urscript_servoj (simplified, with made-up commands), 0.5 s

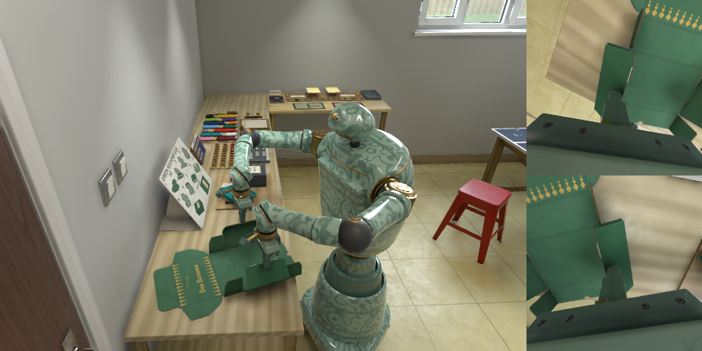R joints 105 30 -95 99 126 -106 102, 507 -122 126, -1 -1 -100, -1 -100 1, 0. L joints 114 32 -107 99 127 -94 91, 514 143 126, 0 1 -100, -3 -100 -1, 0. Torso joints 257. Base. Camera 862 958 990, -33 -80 -50, -92 38 0
right: servoj([1.8272, 0.5319, -1.6549, 1.7222, 2.2007, -1.8474, 1.7813])
right: rq_move(255)
left: servoj([1.9817, 0.5598, -1.8644, 1.7205, 2.2208, -1.6487, 1.5887])
left: rq_move(255)
set_torso([0.257])
set_base([0.000, 0.000, 0.0000])

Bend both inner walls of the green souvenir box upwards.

right: servoj([1.8204, 0.4801, -1.6572, 1.6947, 2.1908, -1.8328, 1.7981])
left: servoj([1.9705, 0.5103, -1.8611, 1.7009, 2.2139, -1.6336, 1.6118])
left: rq_move(254)
set_base([0.000, 0.000, 0.0001])
